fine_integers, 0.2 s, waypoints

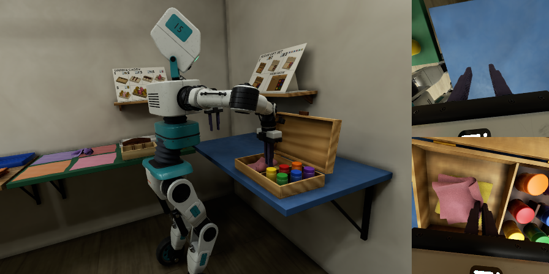R 317 -416 854, 0 0 -100, -20 -98 0, 8. L 417 187 928, 0 0 -100, 99 -16 1, 43. Base. Camera -406 -1081 1234, 49 84 -23, 85 -52 -8
31713,-41611,85381,31219,-3091,23,758,41692,18694,92803,23877,20347,40,4295,0,0,0

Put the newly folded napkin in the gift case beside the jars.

31662,-41950,84750,31207,-3092,45,435,41689,18691,92805,23878,20348,42,4295,-1,4,2
